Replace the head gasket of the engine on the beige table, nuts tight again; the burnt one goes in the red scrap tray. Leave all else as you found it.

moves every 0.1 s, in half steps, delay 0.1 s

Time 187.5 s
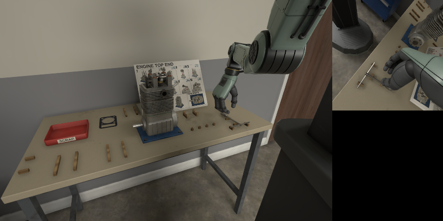C527 R579592437540590518416544467024t519535649i531578650m508578650r486548579e568516357

R500486500e500490500
R500478500e500480500
R500482500e500480500
hold
hold
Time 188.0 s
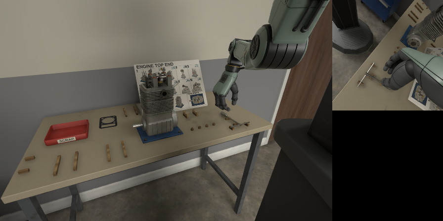C527 R579588437540590518416544467024t519535649i531578650m508578650r486548579e568513357

hold
R500498500
hold
hold
Rt500493501i499509502m499494496
Rt500477503i497526503m498479478
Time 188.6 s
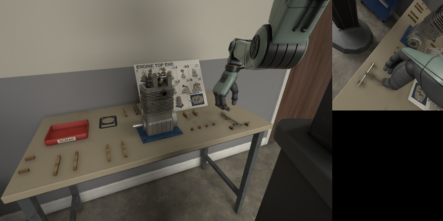C527 R579588437540590518416544467024t519534649i531578650m508578650r486548579e568513357

Rt500463501i494536501m499476459
Rt500462497i491535496m501483449
Rt500474496i493522495m501497466
Ri494510497m501500483
Rm500500494
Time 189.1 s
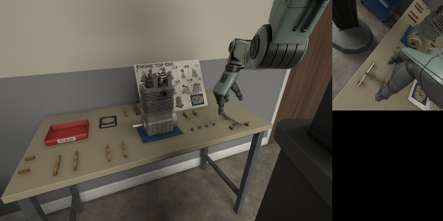C527 R579588437540590518416544467079t519489648i522622650m507553594r486548579e568513357

hold
R496494500502502499500t501502500i500494501
R485476500502510495500t500505501i500490502
R471456499502522490500t500508501i500488501
R457434497505534487500t500510501i500489501
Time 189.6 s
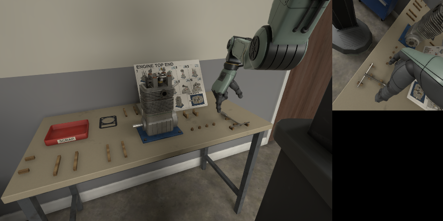C527 R577584437543589517416546473075t519491648i520617650m508552590r486548579e567513356

R445418489509542485500t500511500i500489500
R443414484512546488500t500511500i500489498
R442416477514546492500t500510500i500489492
R444416472513546494500t500509498i501490487
R445418465514548496500t500510492i502491484
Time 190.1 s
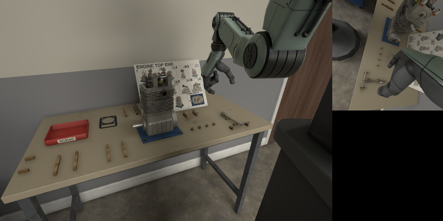C527 R562561432557582505418556513048t519507649i520597645m508552590r486548579e561516348

R446420460515548500500t501511484i502492488
R444426457517548504500t502510482i502491494
R440438463518552507500t502508488i501491499
R437454471520554511500t501508495i500495500
R430474485520554515500t501510499i501495500
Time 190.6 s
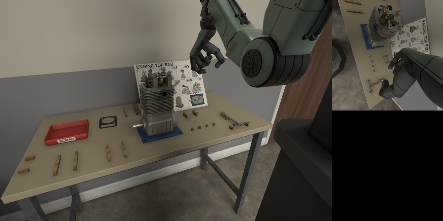C527 R546541421553584493434547559025t522524629i523582631m508552589r486548579e557518340

R424488496520556520500
R422490501521556523500t500506500
R420490502522554525500t500501500i500498500
R419490500524552529500t500501500
R419486500523550533500t500498499
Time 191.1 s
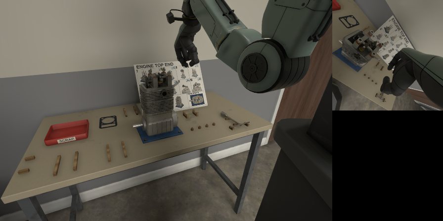C527 R523537420529595489468520593013t522533629i523578631m508552589r486548579e554519335

R426484500522544534500t500501499i500497499m500500499
R438484499517534530500t500502500i500500499m501500500
R458488499512524523500
R480496500t500501500i500501500m500500501
R496500500502502504500
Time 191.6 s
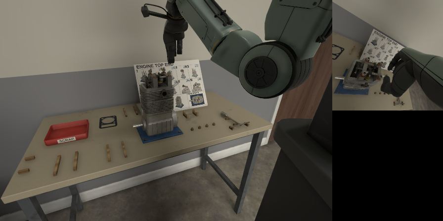C527 R505534420501600500498500600011t522534629i523578630m508552589r486548579e553520331

hold
hold
hold
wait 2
R500508500
R500516500
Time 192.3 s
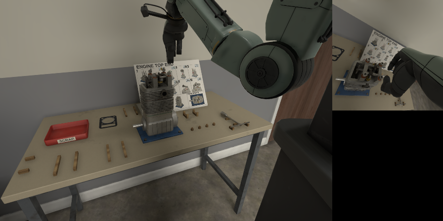C527 R505534421500600500499500600011t522535628i523578630m508552590r486548579e554520330

R502524499
R500528500
R499532498
R501532497
R502526499
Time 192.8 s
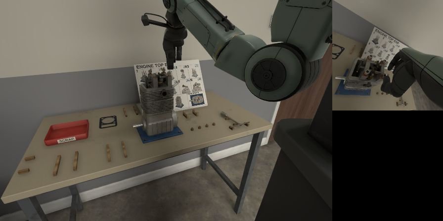C527 R505541420500600500499500600011t522535628i523578630m508552590r486548579e556520327

R500516500
R500508500
hold
hold
hold
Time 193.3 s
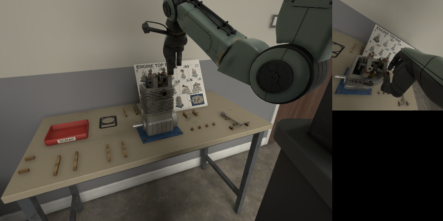C527 R505545420500600500499500600011t522535628i523578630m508552590r486548579e557521326

Rt500503500i500497500
Rt500505500i500496500
Ri501495500
Ri501495500
Ri501495500
Rt500501500i500495500
Rt500502500i500495500
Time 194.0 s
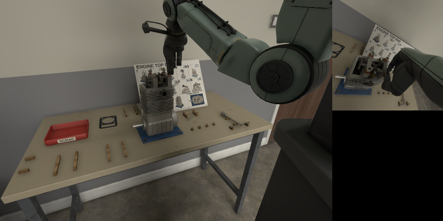C527 R505545420500600500499500600003t522540628i525571630m508552590r486548579e557521326

Rt500503500i500501500
Rt500501500
Rt500501499i500497499m500500499
Rt500503498i501494498m500500496r500500497
hold
R500502500500488500500t500503499i501494498m500500496r500500496
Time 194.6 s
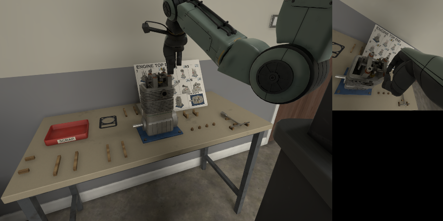C527 R505545420500600500499500600000t522542628i524569631m508552588r486548579e557521326

R500500500500466500500m500500496r500500497
R500500500500450500500m500500496r500500497
R500502500500440500500m500500496r500501497
R500502500500436500500m500500496r500501497
R497502499500434500500
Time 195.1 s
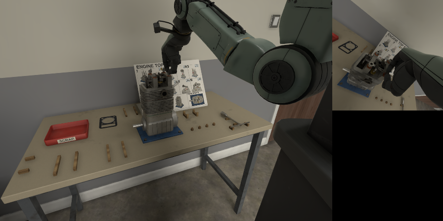C527 R505545421501600500464500593000t522542628i524569631m508552582r486549573e559521325

R497502499498434501500m500500496r500501497
R499502498498432501500
R497502499500428500500
R497502499500424500500t501503499m500502499r500501498
R497502499498420501500
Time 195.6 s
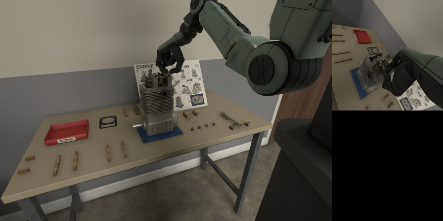C527 R504545421501600501415500552000t522542628i524569631m508552577r486550569e557520334

R497502499498420501500
R499498498498448501500
R499494498498482501500
R501488497
R502482499500500500500
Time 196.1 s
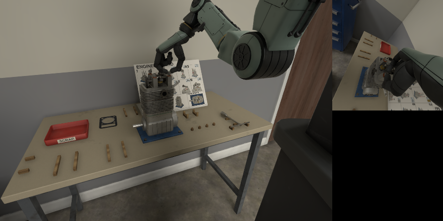C527 R504544421500600500400500501001t522541628i524568631m508554576r486551568e555516348

R502488499
Rt501505498i501495497r500501500
Rt501504499i501496498
Rt500503499i500497498m500499502r500499502
R500498500m500499504r500498503
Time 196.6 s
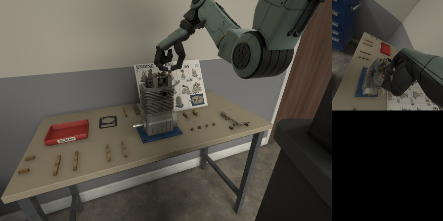C527 R504542421500600500400500500001t523541629i525568631m508554576r486552568e555516348

R502488504500502500500m500499504r500498504
R506478508498508501500m500500504
R521480528497528503500
R539486549495550504500
R559494555495566504500
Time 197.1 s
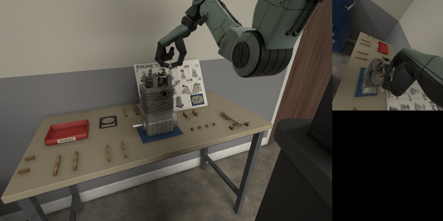C527 R506539424499600499401499511000t522541629i524568631m508553581r486550572e555516349

R573502558498572501500
R571516552500566500500t501504498m500500499
R559534544502552499500i501496498r500501499
R537564539502534499500t501505498m500500498r500501498
R514590533503518501500i501495498m500500497r500501497
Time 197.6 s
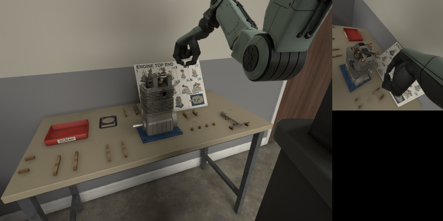C527 R523541438496600498424498565000t523541629i524568631m508553581r486550572e560517345

R508606527503510501500m500500497
R506612519504508498500m500501497r500501498
R507612510504508498500
R507612501504506498500
R513612494504508498500
